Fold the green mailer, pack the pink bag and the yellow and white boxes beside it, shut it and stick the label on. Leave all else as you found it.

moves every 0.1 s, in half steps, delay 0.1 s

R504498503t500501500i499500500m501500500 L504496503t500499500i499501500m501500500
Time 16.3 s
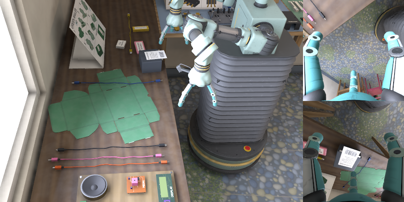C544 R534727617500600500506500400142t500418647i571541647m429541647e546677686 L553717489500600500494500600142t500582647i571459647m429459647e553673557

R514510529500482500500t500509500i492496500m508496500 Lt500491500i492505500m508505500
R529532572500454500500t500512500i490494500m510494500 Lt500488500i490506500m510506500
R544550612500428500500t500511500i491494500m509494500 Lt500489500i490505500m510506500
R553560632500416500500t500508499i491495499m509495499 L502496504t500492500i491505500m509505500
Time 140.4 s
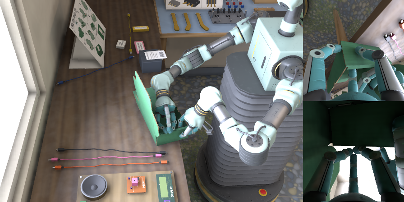C544 R525745467515528405587450499005t500490647i511501647m491505647e560733578 L542759475462593499473488404024t500513647i528475646m494493645e593702412

R504500503500494500500
R509502505500480500500i499502500
R511506506500476500500
R509512505500480500500
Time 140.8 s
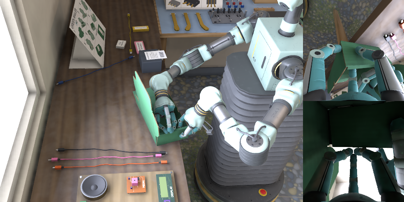C544 R526746467522528407587450506004t500490647i509505647m491505647e559730576 L542760475462593499473488404024t500513647i527475646m494493645e593702412

R506516504
R504520503
R504524503i504498501
R504530503
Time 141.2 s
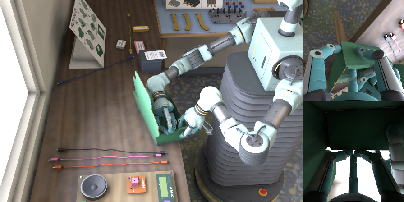C544 R526747467527528408586450510003t500491646i504508646m491505647e559729573 L543759475462593499473488404024t500513647i527475646m494493645e593702412

R504532503i506498501
hold
Rt500496502i508497502
Rt500495502i509496502
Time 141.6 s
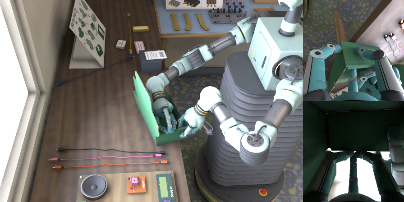C544 R526747467527527408587451511002t500494645i503510645m490505647e559729572 L543760475462593499473488404024t500513647i527475646m494493645e593702412

Rt500494503i510495503
Rt500493503i511494503
Rt500492503i512494503
R507532501i513493503
R508534498t500491504i514492504
R509534496t500490504
R508534494i515491504
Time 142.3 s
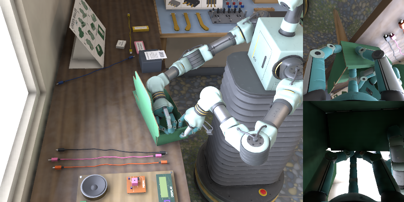C544 R526747467527527408586451511003t500493645i503509646m490505647e559729572 L543759475462593499474488404024t500514647i527475646m494493645e593702412

R506534499t500490504i516491503
R503534507t500489504i517490503
R500534515t500489505
R498536519t500489505i518490503
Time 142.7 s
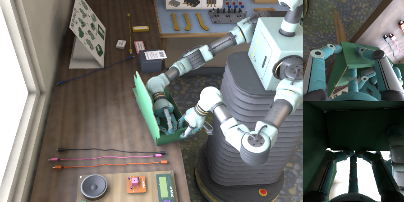C544 R527747467527528408586451511003t500492645i504508646m490505647e559729572 L543759475462593499473488404023t500514648i527475646m494494645e593702412

R501536511t500488505i519489503
R504536500i520489502
R506536495t500488504i521489502
R507536492i521488502
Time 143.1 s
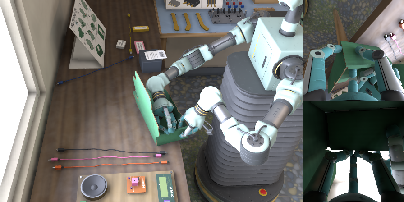C544 R526747468527527408586451511003t500491646i504508646m490505647e559729572 L543759475462593499473488404024t500514648i527475646m494493645e593702412

R505536497i522488503
R503536505503502501500t500487505i523488504
R500536513i524488504
R497536517i525487504
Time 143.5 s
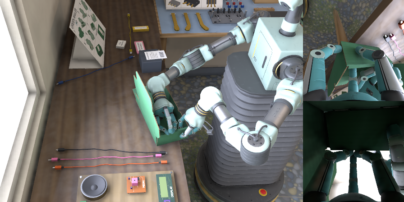C544 R527747467527527408586451510003t500491646i504507646m490505647e559729573 L543759475462593499473488404023t500514648i526475646m494494645e593702412

R500536509i526487503
R501538502t500488504i527486502
R502538499i528486502
hold
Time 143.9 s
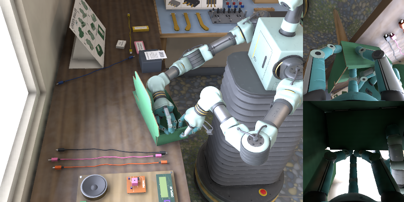C544 R527747468527527407586450510003t500490647i505506646m490505647e559729573 L543759475462593499473488404023t500514648i526475646m494494645e593702412

Ri529486502
R501538502i530486502
Ri531486502
Ri532486503
L501496502t500492496i502503500m507506495
Ri533486503 Lt500499500i499500500m501500500
Ri534485503 L506486504t500501500i501499500m499499500
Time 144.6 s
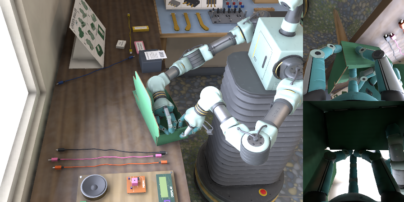C544 R527747467527527408586450510003t500490647i505505645m490505647e559729573 L543759476462593499474488404025t500515648i528476646m493493645e593702412

L512466503t500502500i501498500m498499500
Ri535485503 L519440502503500501500t500503499i503498500m497499499
Rt500489504i536485502 L524416495506500499500t500511498i508498500m488494500e513446485
L525416468522498494500t500520498i516497500m479490501e562456453
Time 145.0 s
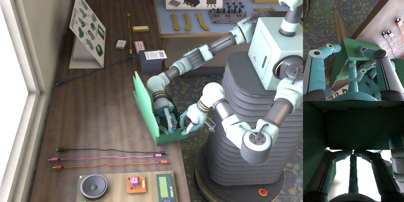C544 R527747468527527408586450510003t500489647i505506646m491505647e559729573 L546751476462592500474489404034t500520647i531474646m489491645e594698411

Ri537485502 L524436425547496487500t500516499i513499500e633480425
Rt500490504 L522462386570494480500i507501500m487494501e687510413
Ri538484502 L513476368585492478500i500503500e684522432
Ri539484502 L496482369592490479500i497504500m497499500e642526460
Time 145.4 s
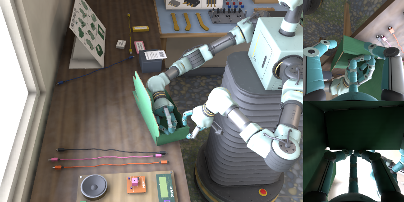C544 R527747467527527408586450510004t500489647i505505646m491505647e559729573 L550743462471591530477524406065t500536646i542474646m470482646e619696398

L459486398593490481500i495505500e561538489
Rt500491503i540484502 L422494433589490483500i494504500e482552513
Rt500492503 L396502462583492483500i494504500
L391506480574492483500i494504500
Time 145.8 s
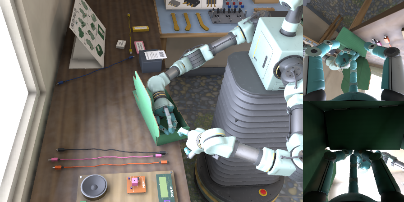C544 R527747467527527408586450510004t500489647i506506646m491505647e559729572 L540741449478567571488570429060t500536646i536479647m469482646e622704398

Ri540485501 L392508486568492484500i495503500
Rt500492502 L396510495561492485500
L399514512558494486500
Rt500493502i541485501 L405518529550494488500
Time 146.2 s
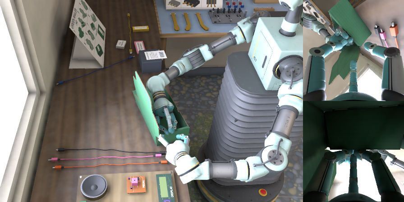C544 R527747468527527408586450510004t500489647i506506646m491505647e559729573 L522742448480538590498592460056t500536646i532482647m470482646e602714409

Ri541485502 L421520559535496490500
L439522582
Ri542485502 L459518587m497499501
L473510574
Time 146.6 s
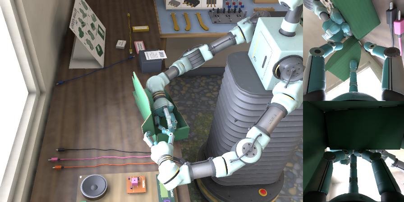C544 R527747468527527408586450510004t500489647i506506646m491505647e559729572 L511744459480524595502597476055t500536646i532482647m471482646e590719421

Rt500494503 L484506551m496499502
Ri542486502
Ri543486502
Rt500494502 L500500504
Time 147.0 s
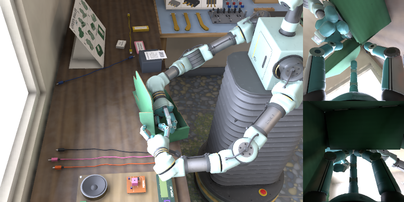C544 R527747468527527408586449510004t500489647i506506646m491505647e559729573 L509745465480525595502597475057t500536646i532482647m467483647e589721422

hold
Lm500498500
Rt500495502 L501498502
L504498503m501498500
Ri543486502 L509498505
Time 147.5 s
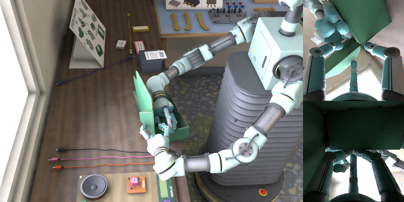C544 R527747468527527408586449510004t500489647i506506646m491505647e559729572 L509745466480525595502597475058t500536646i532482647m467482647e590721422

Ri544486502 L511498506
L511498506m502499500
L511498504m503499500
L509500505t500499500m503500500
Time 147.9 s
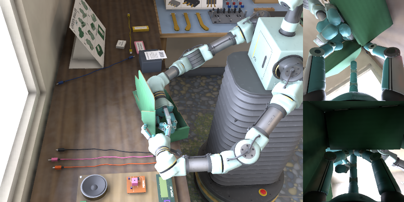C544 R527747467527527408586449510004t500489647i507507647m491505647e559729572 L510745466479525595502597475058t500537646i532482647m467481647e592722420

Rt500496501i544486501 L506500504500500500500m503500499
Lm503501499
L504500503
Rt500496502m500499499
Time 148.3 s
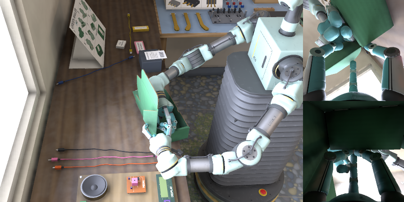C544 R527747467527527408586449510004t500489647i507507647m492506647e559729572 L511745466479525595502597475057t500536647i531482646m468481647e593722420

Lm503502500
R504536503
R504526503m499499500 L498500501t500499500
R504512503 L496500500
R503500505t500497501 L496500500
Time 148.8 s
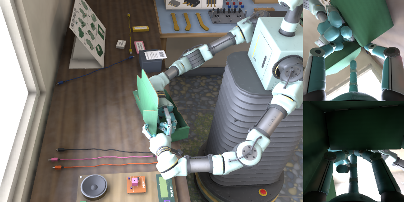C544 R526746467527528408586449510006t500487648i508506647m492505646e559728573 L511745466479525595502597475056t500536647i531482646m469482647e592722420

R501492511t500499500 Lm502501499
R495498527t500503499i538489500
R488508545t500504499i534489499
R486522551i528490498m500501500 Lm501501500
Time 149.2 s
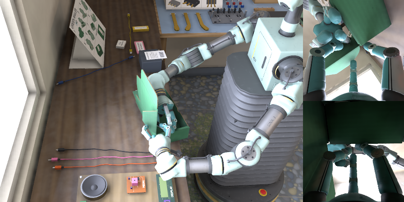C544 R526743469527528408586450510014t500489647i524501649m491504646e558728576 L510745466479525595502597475055t500536647i531482646m470483646e592722420

R485534544i523490498
R490536531i520490498 Lm500500501
Ri519490499 Lm499499500
Ri520488500 Lm499499500
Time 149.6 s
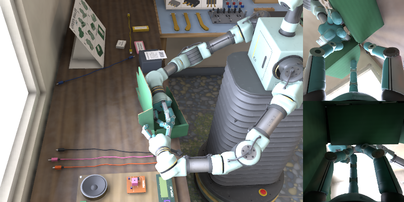C544 R525745474527527407586450510009t500490647i517503648m491505646e558729579 L510745466479525595502597475054t500536647i531482646m470483646e592722420

Ri519489501 Lm498499500
Ri518489501
Ri517489501
Ri516489501 Lm498498501
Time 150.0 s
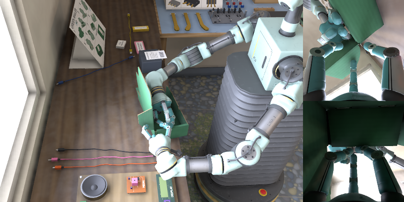C544 R524746474527527408586450510007t500490647i514505648m491505646e558729579 L510745466479525595502597475054t500536647i531482646m470483646e592722420

Ri516489501
Ri515489501 L500498504m497498501
Ri514488501 Lm497498501
Ri513488501
